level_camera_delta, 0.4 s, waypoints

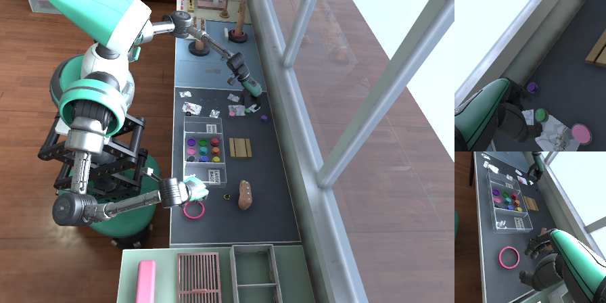R 4 911 513, 0 100 0, 59 0 81, 30, tips 16 24 124, 23 69 125, 6 70 125, -10 40 66, -21 39 60. L 248 1011 1084, 1 100 0, -94 1 34, 29, tips 15 -16 124, 15 -77 125, 6 -44 74, -10 -40 66, -22 -39 60. Base. Camera 1827, 11 78 62, 99 -14 0

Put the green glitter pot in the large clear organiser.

R500501500500501500501t500499500i500501500m501500500r500500500l501500500 L500526500500500500500t500501500i500500500m500500499r500500500l501500499 B500500500
